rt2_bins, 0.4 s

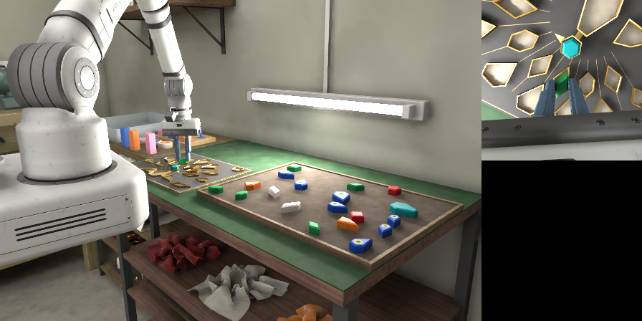R 455 378 34, 0 0 -100, -77 64 0, 18. Base. Camera -53 -733 355, 53 81 -27, 83 -55 -3

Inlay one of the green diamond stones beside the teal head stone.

0 128 128 121 128 128 128 233 128 128 128
